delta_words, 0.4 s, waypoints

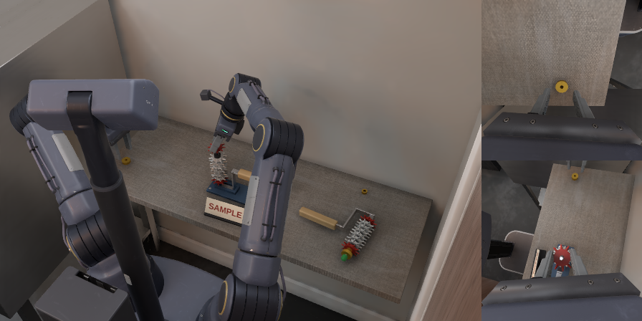R -119 1004 1118, -43 90 4, 16 3 99, 32. L -441 1139 1246, 0 100 0, -52 0 -85, 45. Base. Camera 1192, -3 69 72, 100 4 0

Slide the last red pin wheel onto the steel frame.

R right 2 down 20 near 1 tipaway 1 tipleft 2 open 12 L right 0 B500500500
